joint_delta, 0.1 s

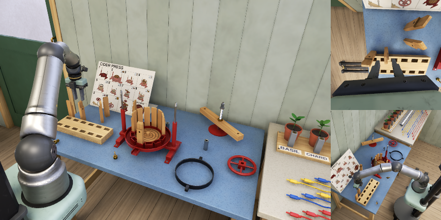R joints -29 51 4 67 -4 62 26, 601 338 164, 0 0 -100, 12 -99 0, 34. Torso joints 504. Base. Camera -348 -600 832, 79 33 -51, 40 -92 2

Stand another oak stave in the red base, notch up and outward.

R500504500501500495500500 B500500500
